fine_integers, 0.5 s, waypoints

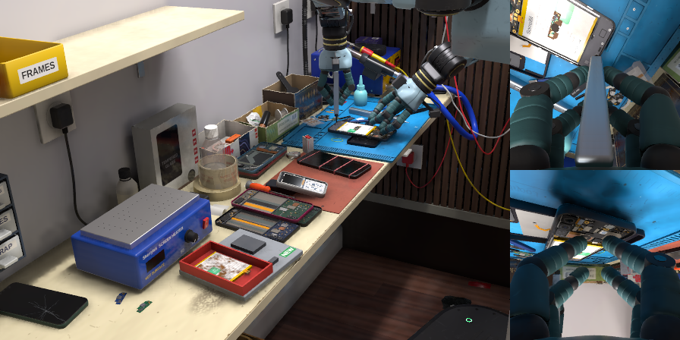R 377 -26 44, 54 47 -70, -65 76 0, 14, tips 18 -15 131, 19 15 131, -19 15 131, -19 -14 131. L 514 -29 82, -2 -2 -100, 77 63 -3, 7, tips 18 13 131, 19 -11 131, -19 -5 130, -19 6 130. Base. Camera -528 1255 645, 66 -62 -42, -70 -71 -5
37730,-2606,4394,-8306,22296,3475,1394,1848,-1510,13123,1857,1504,13123,-1857,1455,13084,-1857,-1444,13093,51373,-2865,8177,-13377,-28301,397,695,1824,1258,13084,1857,-1057,13104,-1857,-457,12972,-1857,553,13037,0,0,0

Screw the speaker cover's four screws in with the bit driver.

37810,-2688,3732,-8296,22351,3423,1945,1930,-1631,13156,1857,1907,13233,-1857,1491,13096,-1857,-1480,13105,52227,-1663,7636,-1339,-31371,458,0,1818,-261,12452,1957,1532,11609,-1857,1520,11806,-1857,-1552,11827,-10,-5,0
